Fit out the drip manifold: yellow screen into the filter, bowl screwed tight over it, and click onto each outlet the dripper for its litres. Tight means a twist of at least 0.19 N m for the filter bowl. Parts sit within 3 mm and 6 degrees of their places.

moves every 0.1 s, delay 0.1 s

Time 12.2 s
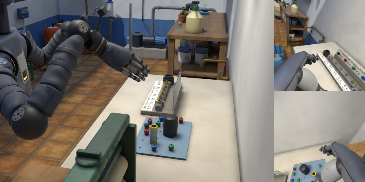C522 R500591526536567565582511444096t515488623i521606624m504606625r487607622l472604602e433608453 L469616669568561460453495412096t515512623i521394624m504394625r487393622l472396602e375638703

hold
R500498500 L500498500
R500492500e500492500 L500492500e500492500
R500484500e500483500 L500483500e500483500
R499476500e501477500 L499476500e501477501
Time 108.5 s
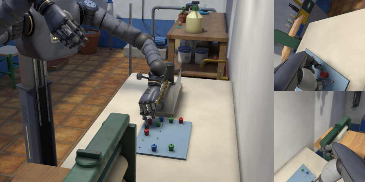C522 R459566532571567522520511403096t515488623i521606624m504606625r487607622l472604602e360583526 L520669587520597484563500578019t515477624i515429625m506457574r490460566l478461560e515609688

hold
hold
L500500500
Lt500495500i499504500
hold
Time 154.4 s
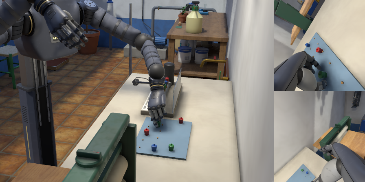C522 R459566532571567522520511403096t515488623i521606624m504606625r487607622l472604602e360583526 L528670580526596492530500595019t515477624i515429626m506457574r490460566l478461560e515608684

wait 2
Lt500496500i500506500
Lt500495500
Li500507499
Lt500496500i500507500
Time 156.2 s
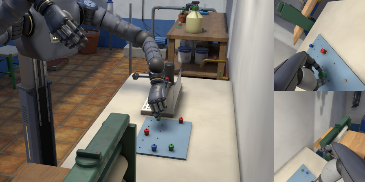C522 R459566531571567522520511403096t515488623i521606624m504606625r487607622l472604602e360583526 L529662583526596492529500596006t515469624i516441625m506456567r490460560l479460554e517605686

L504475542500492500500
L504481547501491500500m500500497l500499498
L505484547501491500500
L505486547500491501500i506532484m500499498r499499499l500499498
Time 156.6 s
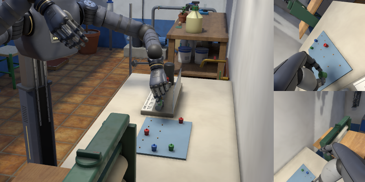C522 R459566532571567522520511403096t515488623i521606624m504606625r487607622l472604602e360583526 L531651603528596496516500599006t514469624i516440626m507456564r490459557l478459552e519599708

L505487548500491501500
L504490548501492500500
L504493546501493500500t505469487r500498499
L504497537500494500500e490485533
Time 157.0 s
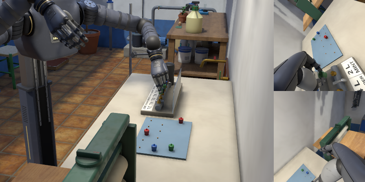C522 R459566532571567522520511403096t515488623i521606624m504606625r487607622l472604602e360583526 L533647621528596499505500600006t514469624i516440626m507455563r490458556l478458551e516595723

L503501527500496501500
L502502514
hold
L500500500
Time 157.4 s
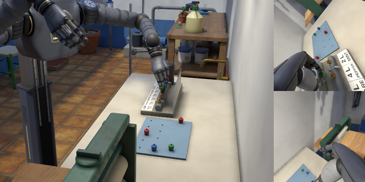C522 R459566532571567522520511403096t515488623i521606624m504606625r487607622l472604602e360583526 L534647631527596500500500600006t515469624i516440626m507455563r490457556l478458551e513590733

hold
hold
hold
L500506500499500499500
L500513500498499499500
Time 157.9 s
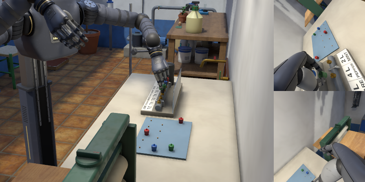C522 R459566532571567522520511403096t515488623i521606624m504606625r487607622l472604602e360583526 L534647631527596500500500600006t515469624i516440626m507455563r490457556l478458551e513590733

L500515500498499500500
L500513500
L500510500
L500507500
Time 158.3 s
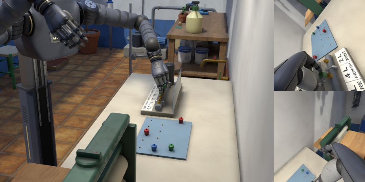C522 R459566532571567522520511403096t515488623i521606624m504606625r487607622l472604602e360583526 L534653631528596498499502600006t515469624i516440626m507455563r490457556l478458551e512592734

L500505500
L500504500
L500503500
Lt506469487i506531484
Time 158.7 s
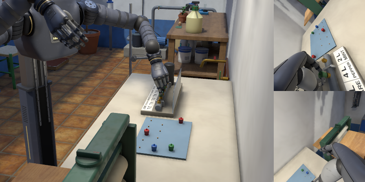C522 R459566532571567522520511403096t515488623i521606624m504606625r487607622l472604602e360583526 L535655631528596498499502600006t515469624i516440626m507455563r490457556l478458551e512593733

hold
hold
L501503500499500500500t507458477i509541474
L501506501t507456475i510543471
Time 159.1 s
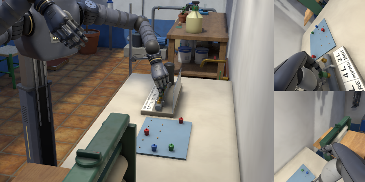C522 R459566532571567522520511403096t515488623i521606624m504606625r487607622l472604602e360583526 L535655631528596498499502600006t516469624i516440625m507455563r490457556l478458551e512593733

L502508501498500500500t507454474i510545470
L503511501i511545470
L503513501499500500500
L503514501
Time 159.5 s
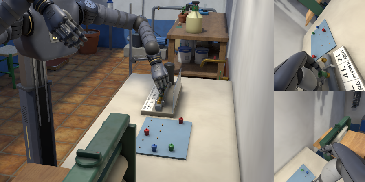C522 R458565532571567522520510403096t515488623i521606624m504606625r487607622l472604602e360583526 L535656631528596495499505600005t515467623i515439625m507455563r490457556l478458551e511594734

L504515500500500501500
hold
hold
L505515499
hold
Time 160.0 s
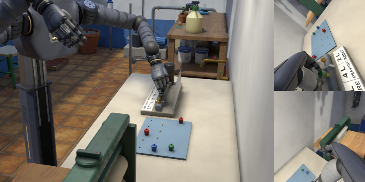C522 R457565532571567522520510403096t515488623i521606624m504606625r487607622l472604602e360583526 L535656631529596494499507600005t515468623i516439625m507455563r490457556l478458551e511594734

hold
L503509499502500501500
L501503499503500501500
L501500499503500501500
L500498500502500501500
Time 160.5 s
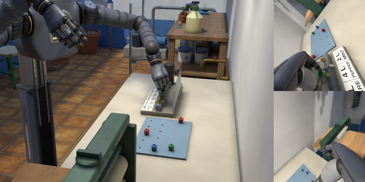C522 R458566532571567522520510403096t515488623i521606624m504606625r487607622l472604602e360583526 L535656631528596496500504600005t515468623i515439625m507455563r490457556l478458551e511594734

L499497500501500500500
Lt506456474
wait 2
Lt502476491i505527489
Lt501500500i500501500
